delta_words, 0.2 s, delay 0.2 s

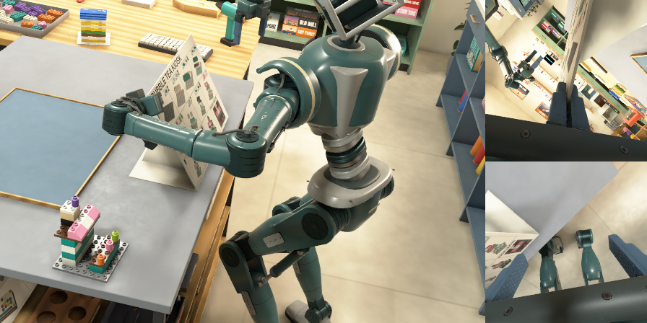R 119 730 1771, 0 100 0, 67 0 74, 110. L -121 744 1304, 32 26 91, -85 50 16, 3. Base. Camera 979, 7 57 82, 99 -13 0

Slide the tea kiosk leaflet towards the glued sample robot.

R right 0 L left 7 near 38 tipaway 0 close 2
